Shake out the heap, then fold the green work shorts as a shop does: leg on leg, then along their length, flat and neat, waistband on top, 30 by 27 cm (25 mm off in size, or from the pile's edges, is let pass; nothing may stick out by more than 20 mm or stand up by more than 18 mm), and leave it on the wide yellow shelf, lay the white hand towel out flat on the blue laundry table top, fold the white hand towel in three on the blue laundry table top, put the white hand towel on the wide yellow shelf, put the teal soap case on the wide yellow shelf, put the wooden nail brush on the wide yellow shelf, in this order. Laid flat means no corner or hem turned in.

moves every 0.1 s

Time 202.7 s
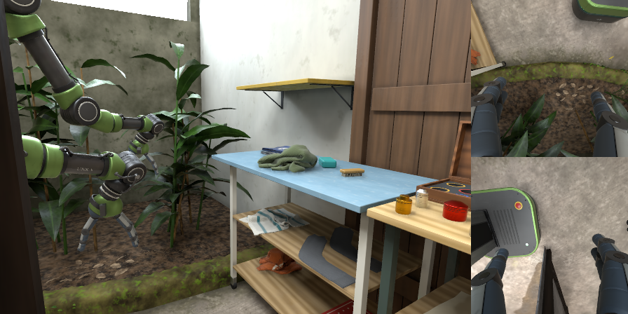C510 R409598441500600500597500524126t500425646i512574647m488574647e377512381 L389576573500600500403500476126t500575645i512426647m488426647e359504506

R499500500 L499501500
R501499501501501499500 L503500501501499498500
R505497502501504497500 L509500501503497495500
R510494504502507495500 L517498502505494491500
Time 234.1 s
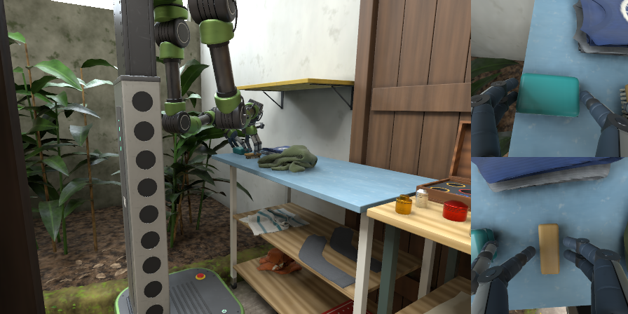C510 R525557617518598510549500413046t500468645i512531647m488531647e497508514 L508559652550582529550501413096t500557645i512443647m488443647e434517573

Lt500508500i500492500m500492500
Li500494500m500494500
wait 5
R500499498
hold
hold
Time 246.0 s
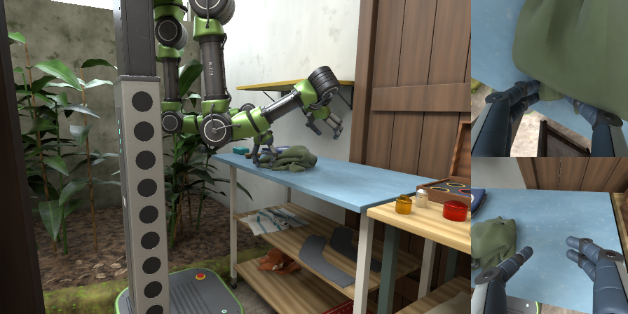C510 R583523501552571548568500426051t500465645i512534646m488534647e488517474 L533563557503600499587497450037t500532645i512477647m488478647e430517572

L498502500i500507499m500506499
Li500507499m500506499
Li500506499m500506499
Li500506500m500505500
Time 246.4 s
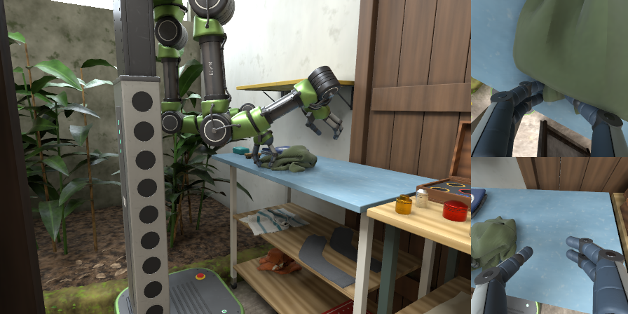C510 R583523501552571548568500426051t500465645i512534646m488534647e488517474 L532562557503600499587498450031t500532645i512484647m488485646e430517572

Li500505500m500505500
Li500505500m500505500
L499503500i500506500m500505500
Li500506500m500505500
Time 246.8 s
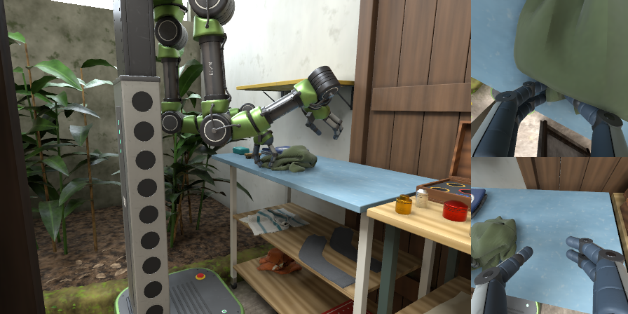C510 R583523501552571548568500426051t500465645i512534646m488534647e488517474 L532563557503600499587498450027t500532645i512488647m488488647e430517572

Li500506500m500506500
L498502500t500501500i500507499m500506499
Li500507499m500506499
Li500507499m500506499
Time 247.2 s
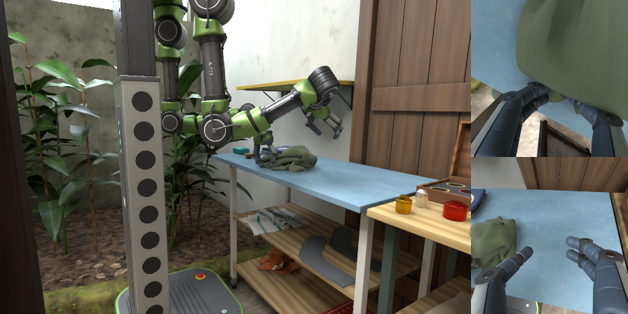C510 R583523501552571548568500426051t500465645i512534646m488534647e488517474 L532563557502600499587498450022t500533645i512494647m488494647e430517572

Li500506499m500506500
L499503500500500501500
L499502500t500491499i500507497m500506497
Lt500481495i500514493m500513493
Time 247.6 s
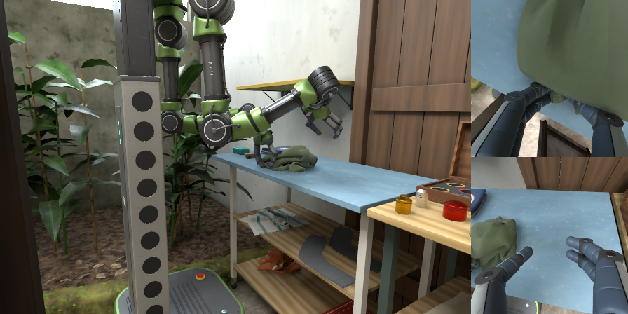C510 R583523501552571548568500426051t500465645i512534646m488534647e488517474 L532563557502600499587497451016t500532645i512499646m488498646e430517572

Lt500472491i500520489m500519489
Lt500475491
L498502500t500478492i500515492m500515492
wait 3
L498503499
hold
hold
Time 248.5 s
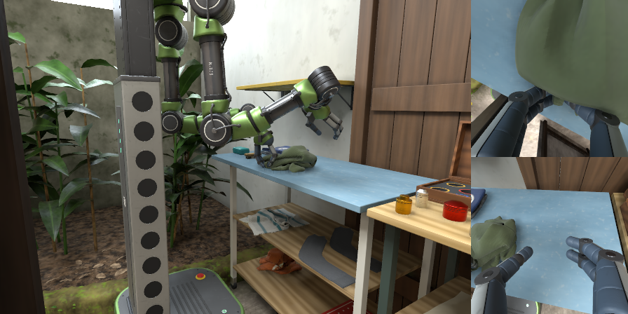C510 R583523501552571548568500426051t500465645i512534646m488534647e488517474 L533563557502600499587498451004t500525643i512505644m488503644e430517572

L498502500
hold
hold
hold
L498503500
hold
hold
L498502500
hold
hold
hold
hold
L498503500
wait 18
L495497499
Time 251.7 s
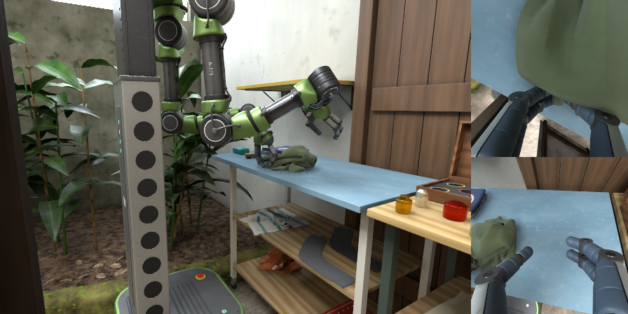C510 R583523501552571548568500426051t500465645i512534646m488534647e488517474 L533563557502600499587498451004t500525643i512505644m488503644e430517572

L493491498
L491485498
L492483498m500515492
L494487499
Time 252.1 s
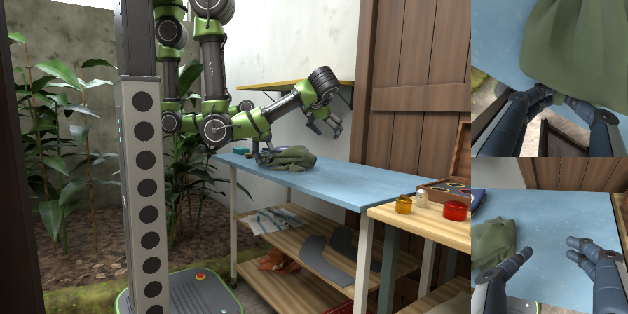C510 R583523501552571548568500426051t500465645i512534646m488534647e488517474 L530558557502600499587498451003t500524643i512504645m488503645e429517572

hold
hold
hold
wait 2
R499498500 L499498500
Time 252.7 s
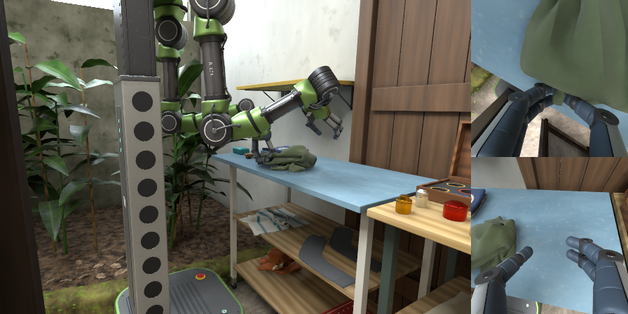C510 R583523501552571548568500426051t500465645i512534646m488534647e488517474 L530558557501600499587498450003t500524643i512504645m488503645e429517572

R499495500e500495500 L499495500e501495500
R499489500e500489500 L499489500e500489500
R499482500e500482500 L499482500e500482500
R498477500e500478500 L499477500e500478500
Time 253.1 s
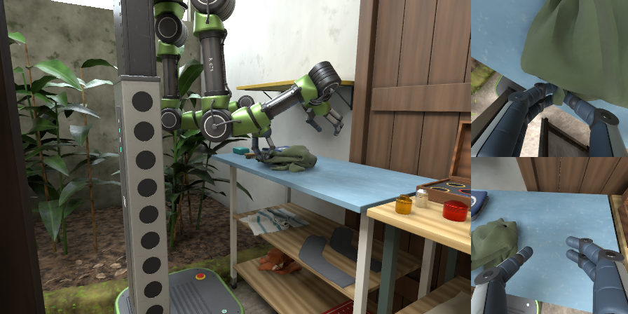C510 R583519501551571548568500426051t500465645i512534646m488534647e488514474 L530553557501600499587498450003t500523643i512504645m488503645e429514572

R498471500e502476500 L499471500m500516491e501476500
R499469500e503475500 L499469500e502475500
R499470500e502475500 L499470500e501475500
R499473500e501475500 L499473500e501475500
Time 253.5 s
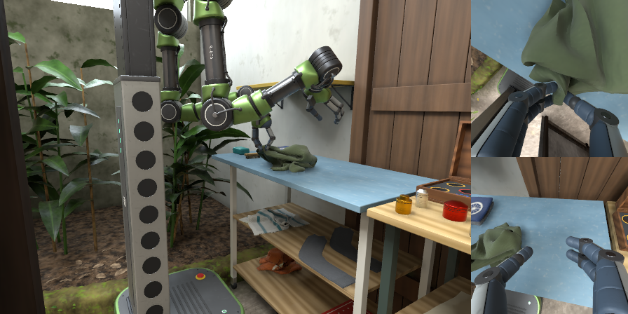C510 R583508501551571548568500426051t500465645i512534646m488534647e489506474 L530543557501600499587499450003t500523643i512504645m488503645e429506572

R499474500e500475500 L499474500e500475500
R499474500e500475500 L499474500e500475500
R499475500e500475500 L499475500e500475500
R499474500e500475500 L499474500e500475500
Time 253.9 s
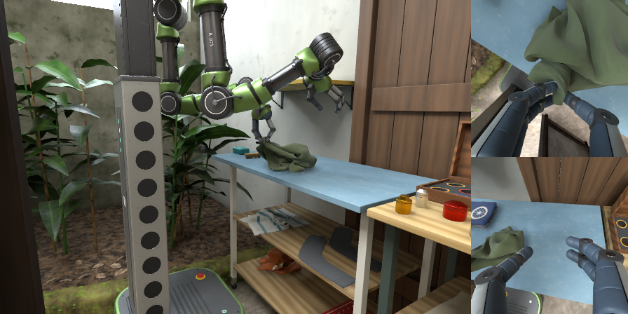C510 R583499501552571548568500426051t500465645i512534646m488534647e489497474 L530534557501600499587499450003t500523643i512504645m488503645e429497572

R499475500e500475500 L499475500e500475500
R499474500e500475500 L499474500e500475500
R498474500e500475500 L498474500e500475500
R498474500e500475500 L498474500e500475500
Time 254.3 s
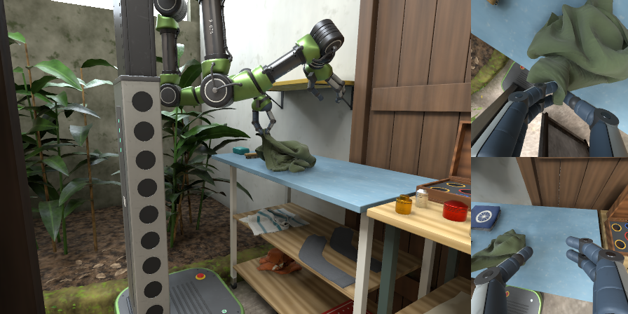C510 R583490501552571548568500426051t500465645i512534646m488534647e489488473 L530525556501600499587499450003t500523643i512504645m488503645e429488572

R498475500e500475500 L498474500e500475500
R499476500e500475500 L499476500e501475500
R499476500e500475500 L499476500e501475500
R499475500e500475500 L499475500e501475500
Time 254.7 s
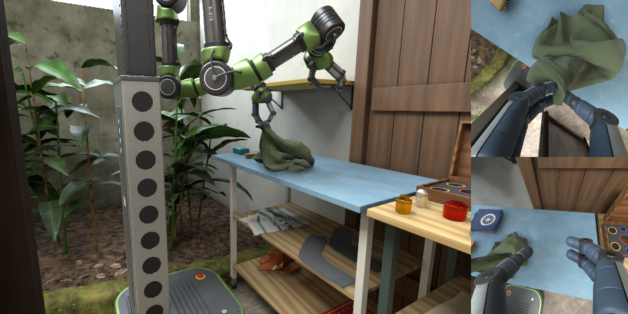C510 R583482501551571548568500426051t500465645i512534646m488534647e489479474 L530517556501600499587499450003t500523643i512504645m488503645e429479572

R499474500e500475500 L499474500e500475500
R498475500e499475500 L499475500e500475500
R498479500e498475500 L499479500e499475500
R498485500e497480500 L498485500e499480500
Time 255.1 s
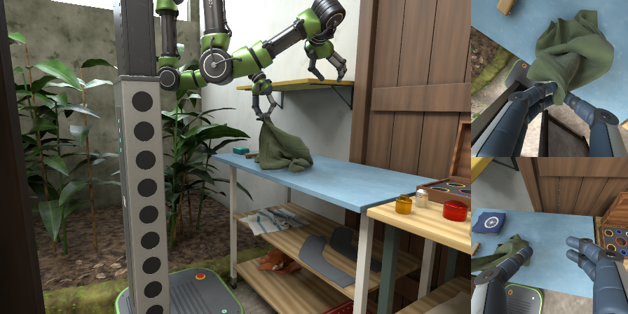C510 R583474501552571548568500426051t500465645i512534646m488534647e489470474 L530509556501600499587499450003t500523643i512504645m488503645e429470572

Re498488500 Le499488500
hold
hold
hold
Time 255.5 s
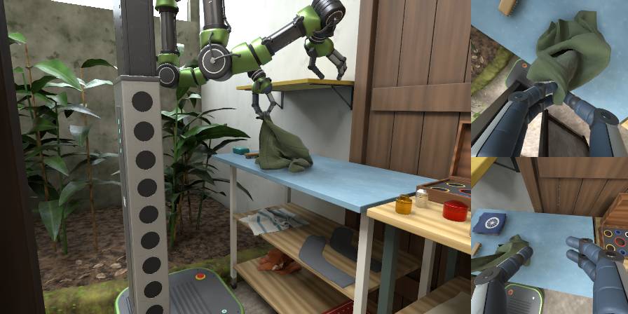C510 R583473501552571548568500426051t500465645i512534646m488534647e488467474 L530508556501600499587499450003t500523643i512504645m488503645e429467572

L499498500
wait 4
L499499500
hold
L499499501
L500499502 B499499500
L500499503 B497498500
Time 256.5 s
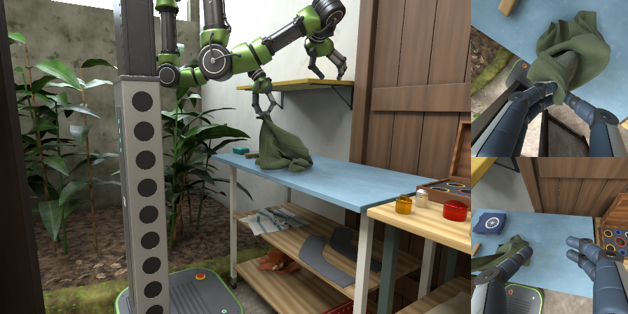C510 R583473501552571548568500426051t500465645i512534646m488534647e488467474 L530508557501600499587499450003t500523643i512504645m488503645e429467571

L501499503 B496497501
L501498504 B496497501
L502498506 B495496501
L503499508 B494495500
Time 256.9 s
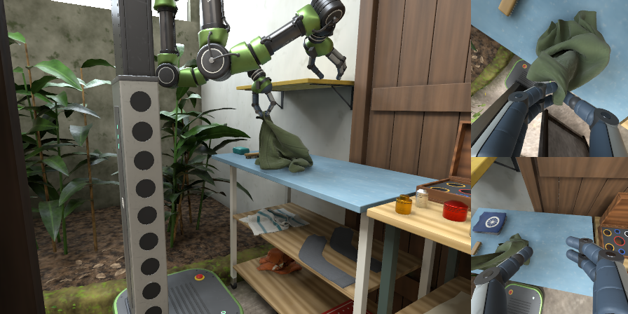C510 R582473499551571548568500427051t500465645i512534646m488534647e487467472 L530507556501600499587499451003t500523643i512504645m488503645e429467569

L504499509 B493494501
L504499510 B492494501
L504499511 B491493501
L504499512500501500500 B490492501
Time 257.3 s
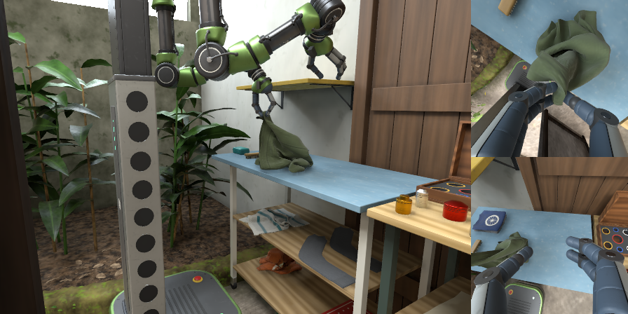C510 R581473495551571548568500427051t500465645i512534646m488534647e486467468 L530508556501600499587499451003t500523643i512504645m488503645e428467565

L505499512 B490492502
L506499513 B489492502
L507499515 B489491501
L507499516 B488490501
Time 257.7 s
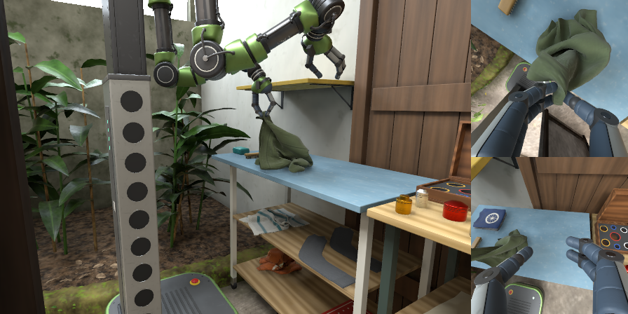C510 R578473490551571548568500427051t500465645i512534646m488534647e483467462 L529508556501600499587499450003t500523643i512504645m488503645e429467560

R499499500 L507499516 B488490502
L507499516 B487490502
L507499517 B487490501
L507499517501501499500 B487490501
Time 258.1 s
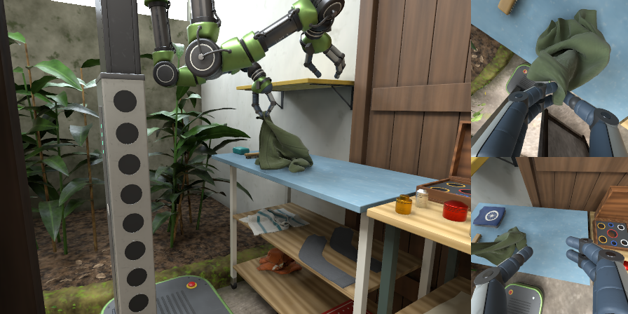C510 R576473485551571549569500427051t500465645i512534646m488534647e481467456 L530508556501600499587499451003t500523643i512504645m488503645e429467554

L508499517 B487490502
L509499518 B486489502
L508499518 B486489502
L508499517 B486489502
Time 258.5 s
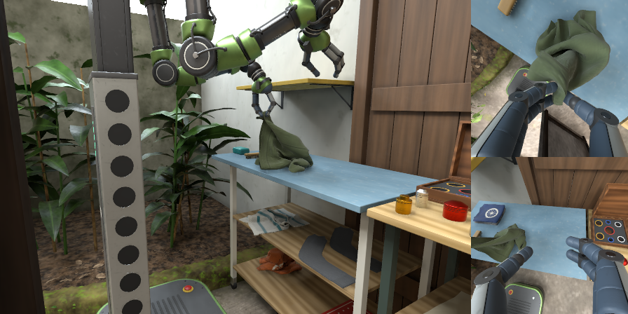C510 R573473479551571549569500428051t500465645i512534646m488534647e478467450 L530508556502600500587498451003t500523643i512504645m488503645e430467548

L507498517500501500500 B487490502
L507499517 B487490502
L507499517 B487490501
L508499517 B488490501
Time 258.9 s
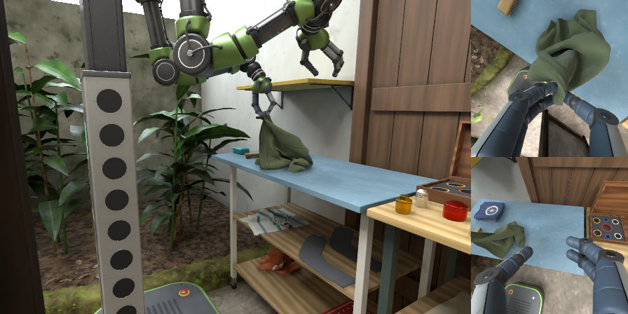C510 R570473473550571549570500428051t500465645i512534646m488534647e476467443 L530508555501600499587498450003t500523643i512504645m488503645e431466543

L507499515 B488491502
L507498515 B489491502
L506499514 B489491501
L505499514 B490492501
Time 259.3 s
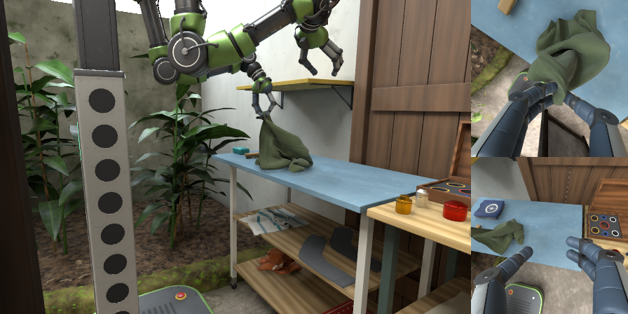C510 R568473467550571549570500428051t500465645i512534646m488534647e474467438 L530508555501600500587499451003t500523643i512504645m488503645e432466539

L505499513 B490493501
L504499511500501500500 B491493501
L504499511 B492494501
L504499510 B493494501
